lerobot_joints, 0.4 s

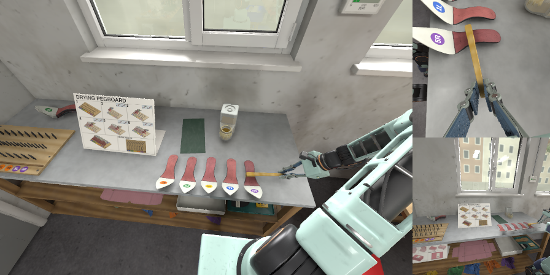R joints 50 52 11 105 31 40 12, 427 -181 44, 16 48 -86, 97 9 23, 13. Torso joints 403. Base. Head 6 49. Camera -3 142 757, 66 7 -75, 10 -99 0
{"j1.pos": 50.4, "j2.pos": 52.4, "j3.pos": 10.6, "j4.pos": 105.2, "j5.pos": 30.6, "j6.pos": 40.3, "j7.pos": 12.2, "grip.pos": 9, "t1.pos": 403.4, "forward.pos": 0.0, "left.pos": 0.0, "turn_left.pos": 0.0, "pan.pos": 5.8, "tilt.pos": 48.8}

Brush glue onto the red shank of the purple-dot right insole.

{"j1.pos": 55.8, "j2.pos": 52.2, "j3.pos": 12.5, "j4.pos": 110.4, "j5.pos": 32.1, "j6.pos": 36.0, "j7.pos": 5.1, "grip.pos": 6, "t1.pos": 403.6, "forward.pos": 0.0, "left.pos": 0.1, "turn_left.pos": 0.0, "pan.pos": 5.6, "tilt.pos": 48.7}
